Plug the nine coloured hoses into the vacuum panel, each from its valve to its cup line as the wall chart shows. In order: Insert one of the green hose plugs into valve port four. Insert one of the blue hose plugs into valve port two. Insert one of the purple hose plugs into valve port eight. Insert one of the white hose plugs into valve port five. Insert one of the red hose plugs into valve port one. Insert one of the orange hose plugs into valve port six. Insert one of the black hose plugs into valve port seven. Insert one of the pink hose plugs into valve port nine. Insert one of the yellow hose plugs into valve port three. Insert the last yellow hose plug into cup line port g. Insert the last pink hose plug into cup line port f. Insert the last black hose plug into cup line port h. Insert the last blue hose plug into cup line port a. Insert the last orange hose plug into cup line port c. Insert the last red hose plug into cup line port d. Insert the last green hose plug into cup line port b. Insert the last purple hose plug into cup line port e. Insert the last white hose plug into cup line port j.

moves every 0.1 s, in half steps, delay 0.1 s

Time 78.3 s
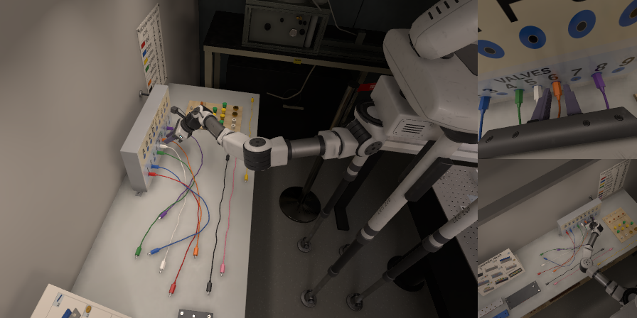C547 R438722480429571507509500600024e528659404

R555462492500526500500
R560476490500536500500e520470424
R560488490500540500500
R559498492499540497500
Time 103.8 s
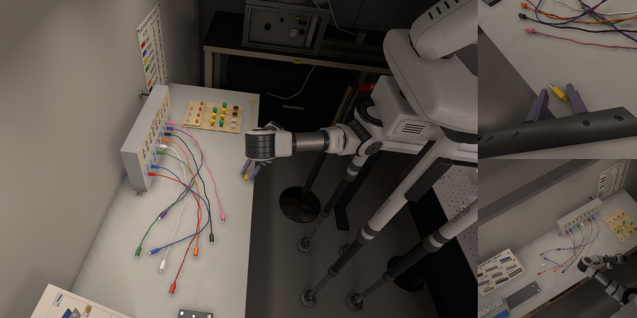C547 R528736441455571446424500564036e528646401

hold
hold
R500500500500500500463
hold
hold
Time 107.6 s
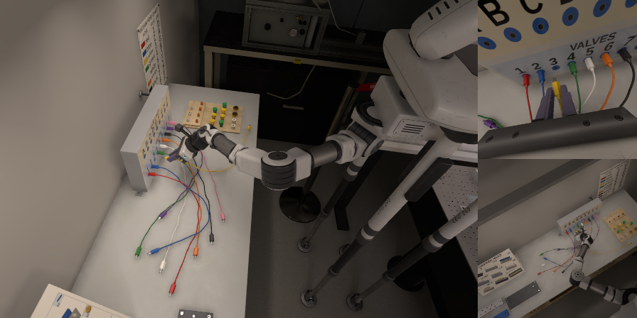C547 R444721449429570510514501599014e537646376

R478522506
R490508503e493500508
hold
R499500502
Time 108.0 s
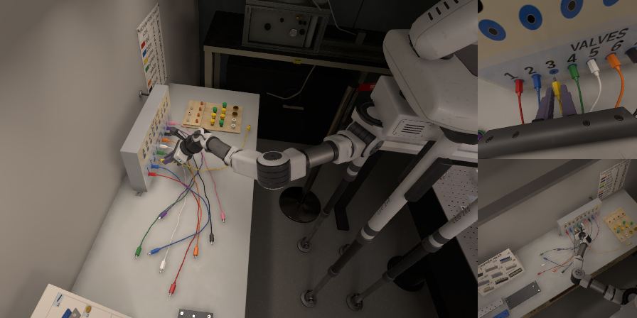C547 R441723449429570511515500599014e536648379

R499500502
hold
hold
R492500503
R483500504
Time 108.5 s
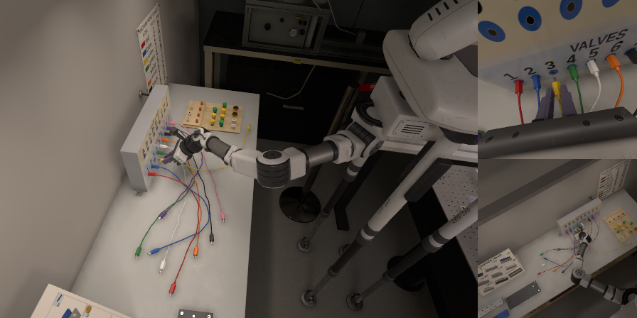C547 R440723450429570511515500599014e535648379

R481500503
R482500501
R481500503
R480500502
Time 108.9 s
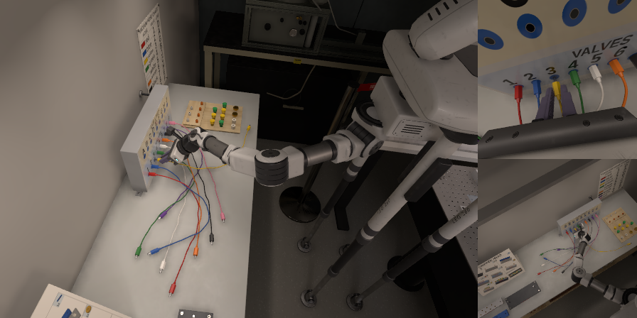C547 R437723450429570511515500599014e534649381

R475500503
R475498503
R475496503
hold
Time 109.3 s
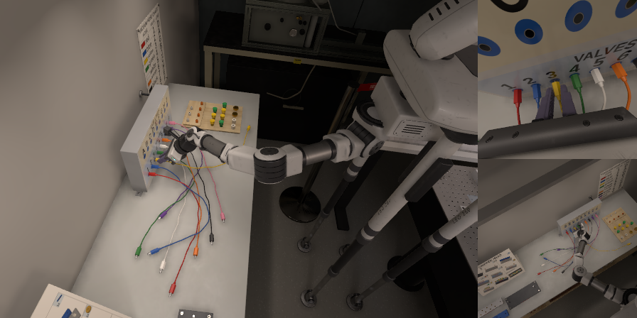C547 R435724451431571510515500599014e533649384

R484500502
hold
R495500502
R502500501
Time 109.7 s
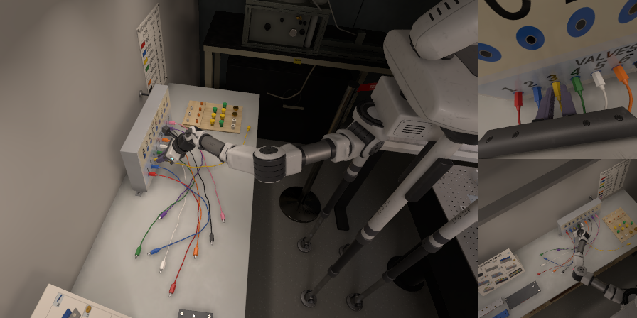C547 R434724451431571510515500599014e533649384

R504500502
hold
hold
R500500500
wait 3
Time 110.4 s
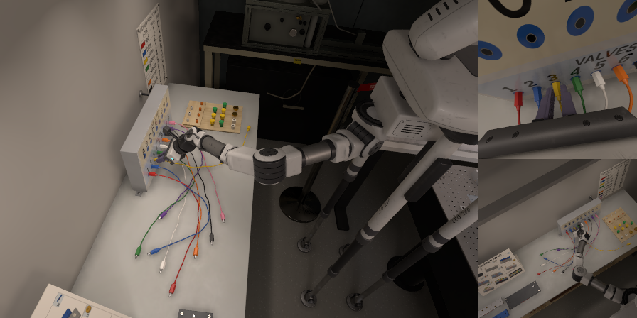C547 R434724451429570510515500599014e534650383

R502500501500500500510
hold
hold
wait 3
R506492500
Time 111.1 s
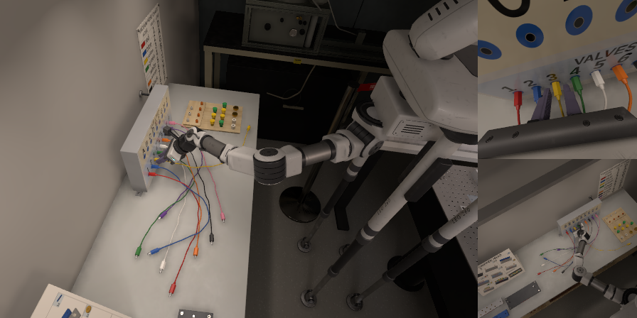C547 R434724451429570510515500599024e534650383

R521474502
R544458509501504498504
R567456525501516498500
R581468544500528500500e520462467
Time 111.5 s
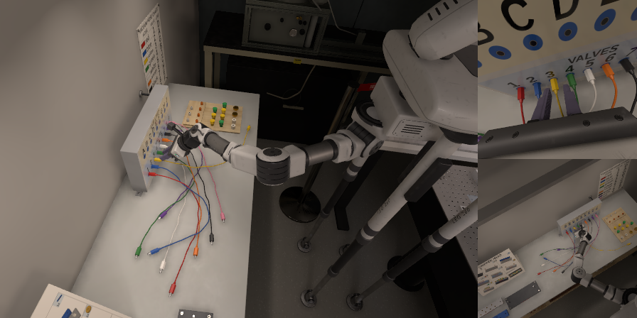C547 R443717453430570514519500598025e536644378

R583486556500536500500
R580500559498538499500
R574506556499540497500
R569508554501540498500
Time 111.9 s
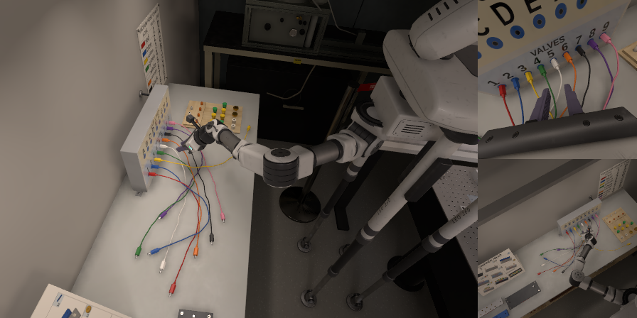C547 R457715463435570529541501591028e539641374

R563506552501540498500e506480496
R562506549500540500500e500478504
R560506548500540500500e498472510
R558506548500538500500e497470514
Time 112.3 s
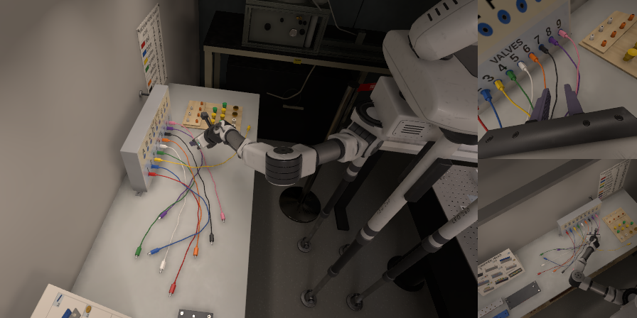C547 R471716474446570546565501576028e540637373

R559508546501538498500e495464524
R557504545501540498500e493452534
R557504545501540498500e492442546
R558506548500540500500
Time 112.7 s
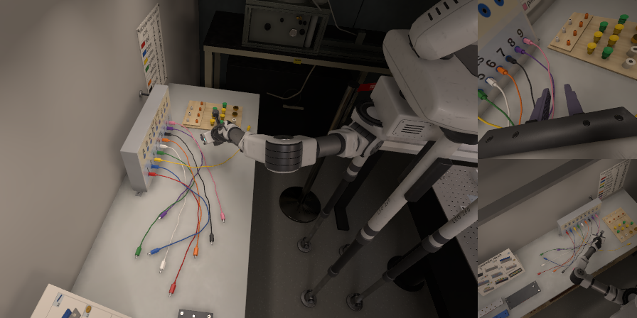C547 R483717483461570559584500555028e539630377

R558506548500538500500
R556504547500538500500
R556504547500538500500e497416618
R558502548500540500500e499442601
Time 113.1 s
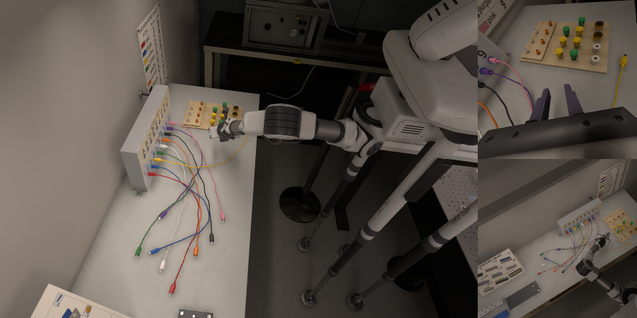C547 R495719493479570568595500530028e537616393

R564504550498540499500e497474575
R567508551498540499500e494492556
R568508556498538499500e492502551
R573508560500538500500e492508546
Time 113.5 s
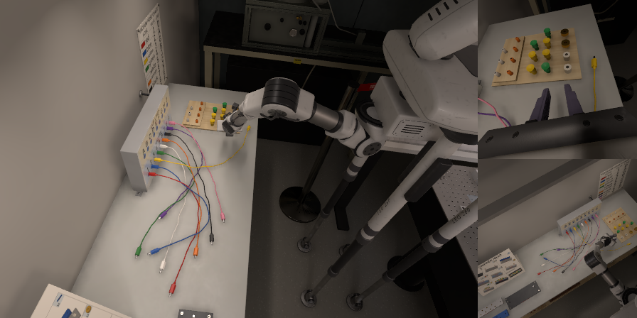C547 R508720504499571571600500502028e536609409

R579508565500538500500e493510553
R583510566501534498500e494510558
R583516566500524500500e491516553
R572526557500512500500e489528539
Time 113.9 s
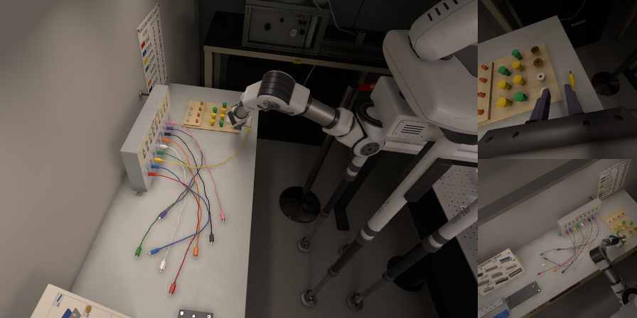C547 R525722517517571569597500476028e535610420

R549534539e485538522
R525534519e485536509
R510520508500500500500e491522501
hold
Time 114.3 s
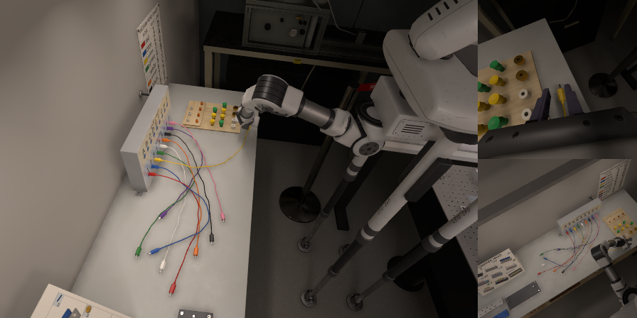C547 R534728524519571568596500473028e532617426

R500500500
hold
hold
R501512498
R502524494
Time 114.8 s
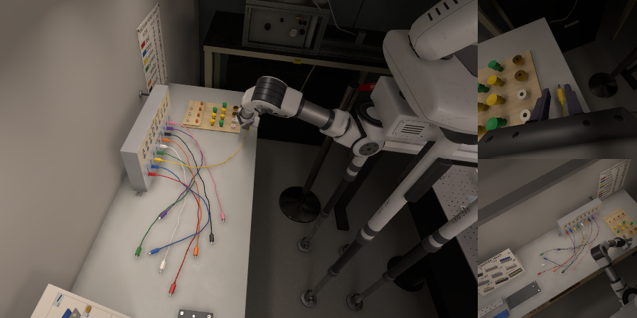C547 R534728524519571568596500473028e532618426

R502534496
R501536498
R500530500
R498520499
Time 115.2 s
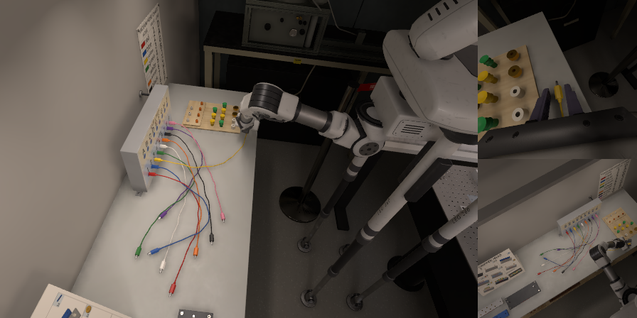C547 R534735524519571568596500473028e529625425

hold
hold
hold
R503500499500500500472
hold
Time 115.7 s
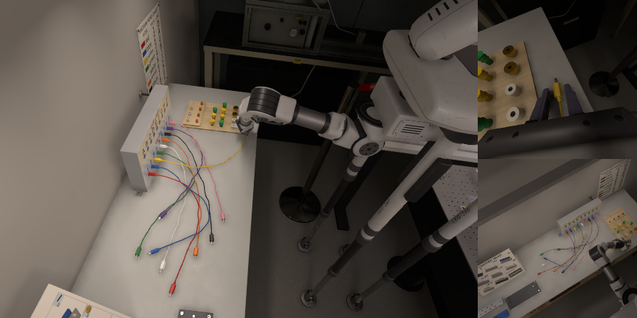C547 R534737524519571568596500473028e529626425

R500500500
hold
hold
hold
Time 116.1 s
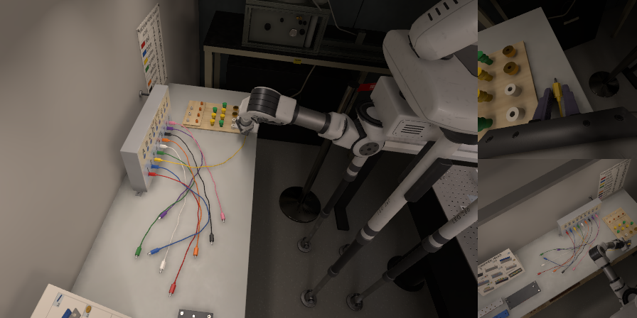C547 R534737523519571568596500473015e529626425

hold
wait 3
R495476496
R485450489500498500500
R465436479500486500500
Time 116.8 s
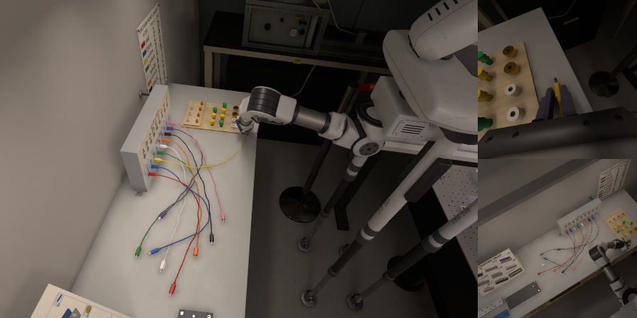C547 R534735523519571568596500473014e529625425

R447438472500472500500
R435450469500464500500
R434462471500462500500
R438470472500460500500
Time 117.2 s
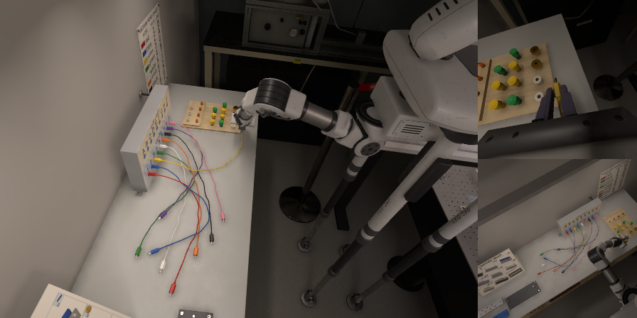C547 R524723518507571570599500490014e533615417

R440474473500460500500
R442476474502462501500e500524437
R443476476502462501500e499532439
R446478478502460501500e498540441
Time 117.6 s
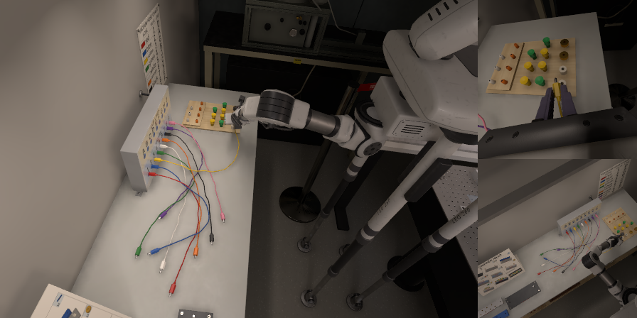C547 R511717512487571569598500518014e533616405

R448478479500460500500e498540452
R448478479500462500500
R448478479500462500500
R448478479502462501500
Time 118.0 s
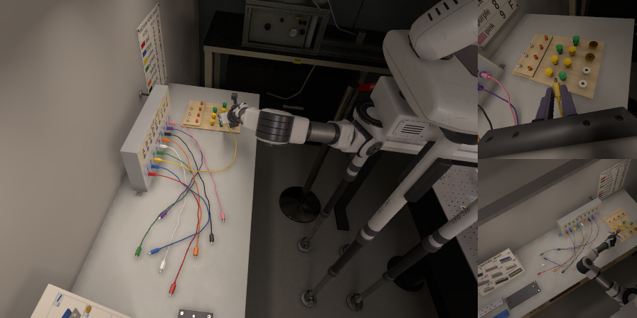C547 R500713508469571563590500544014e533623395

R448478479501460503500
R448480479499460502500e497508501
R448478479500462500500e497498512
R448476479500462500500e497496514
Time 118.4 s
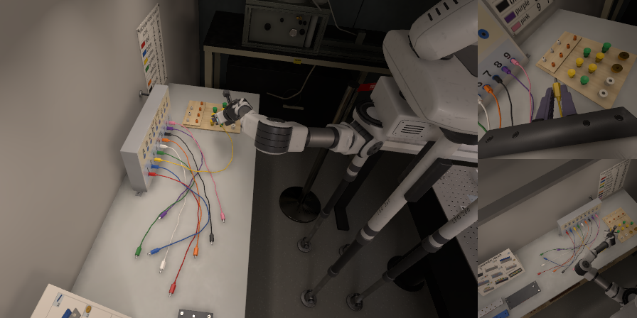C547 R489708503452570552574500568014e533628392

R447478476500460500500e496498516
R444478477499460502500e494496519
R443476476499462502500e495494524
R441474476500462500500e495496524
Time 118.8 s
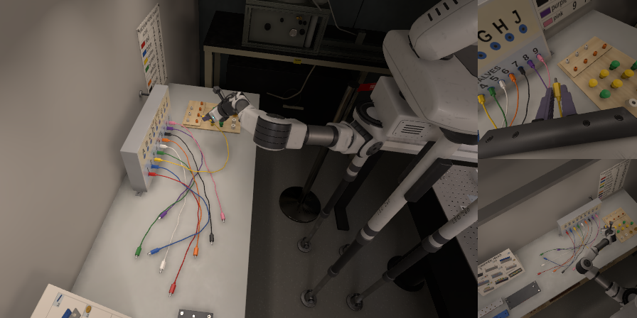C547 R478703499439570537552500586014e532627395

R437472474500460500500e495494528
R432472472499460502500e494496530
R425472471499462502500e494494534
R416484474500470500500
